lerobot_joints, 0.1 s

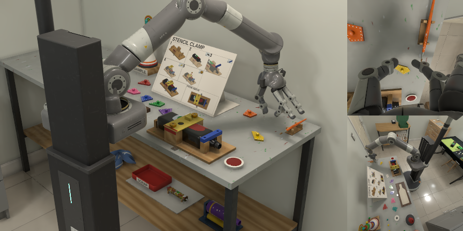R joints 19 50 -13 75 -13 63 50, 646 -335 97, -3 -12 -99, -12 -99 12, 34, tips 0 -30 176, 30 125 157, 0 27 178, -30 123 159. Torso joints 754. Base. Camera -966 -1134 950, 69 57 -45, 63 -78 -1
{"j1.pos": 18.9, "j2.pos": 50.1, "j3.pos": -13.4, "j4.pos": 75.2, "j5.pos": -12.6, "j6.pos": 63.0, "j7.pos": 50.1, "grip.pos": 22, "thumb_x.pos": 0.0, "thumb_y.pos": -29.8, "thumb_z.pos": 175.8, "index_x.pos": 30.3, "index_y.pos": 124.7, "index_z.pos": 156.8, "middle_x.pos": 0.0, "middle_y.pos": 27.3, "middle_z.pos": 178.0, "ring_x.pos": -30.3, "ring_y.pos": 122.9, "ring_z.pos": 158.7, "t1.pos": 754.3, "forward.pos": 0.0, "left.pos": 0.0, "turn_left.pos": 0.0}

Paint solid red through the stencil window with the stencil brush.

{"j1.pos": 21.3, "j2.pos": 55.3, "j3.pos": -13.2, "j4.pos": 66.2, "j5.pos": -13.0, "j6.pos": 66.7, "j7.pos": 47.4, "grip.pos": 23, "thumb_x.pos": 0.0, "thumb_y.pos": -29.8, "thumb_z.pos": 175.9, "index_x.pos": 30.3, "index_y.pos": 125.1, "index_z.pos": 157.2, "middle_x.pos": 0.0, "middle_y.pos": 27.4, "middle_z.pos": 177.9, "ring_x.pos": -30.3, "ring_y.pos": 126.1, "ring_z.pos": 156.3, "t1.pos": 754.3, "forward.pos": 0.0, "left.pos": 0.0, "turn_left.pos": 0.0}
